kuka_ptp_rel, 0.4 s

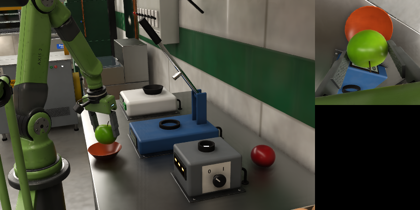R joints -40 10 140 -6 24 -8, 216 183 91, 13 11 -99, -66 75 0, 79. Camera 114 -936 544, 24 92 -31, 96 -26 -4

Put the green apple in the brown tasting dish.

PTP_REL {A1 -0.17, A2 1.19, A3 0.89, A4 0.67, A5 -2.41, A6 0.73}
GRIP(76.0)
